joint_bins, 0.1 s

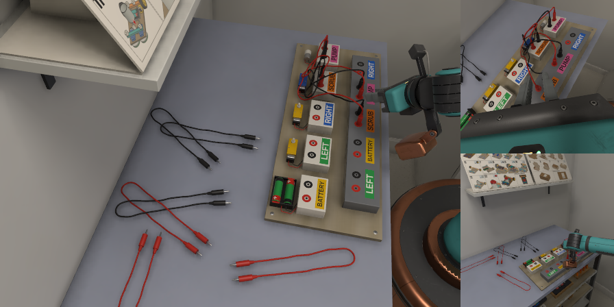R joints 1 -29 131 -49 59 -102, 444 -152 145, 37 -65 -66, -87 -49 0, 22. Camera 796 588 852, -1 -63 -78, -100 1 0

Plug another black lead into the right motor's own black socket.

127 140 117 137 146 149 50
